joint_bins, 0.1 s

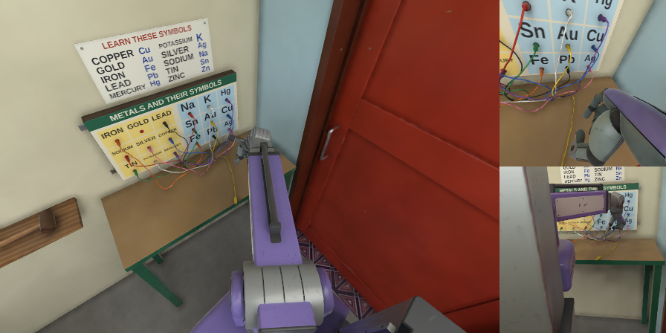R joints 41 86 13 20 -57 8, 543 -311 146, 18 41 -90, 69 -70 -18, 9, tips 18 28 104, 18 67 105, 6 36 87, -8 31 78, -18 32 70. Torso joints 656. Base. Camera 12 115 855, 48 -46 -74, -69 -72 0

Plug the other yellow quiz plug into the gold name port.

131 126 128 137 124 108 24 128 128 128 128 128 128 128 128 128 128 128 128 128 128 128 128 128 128 128
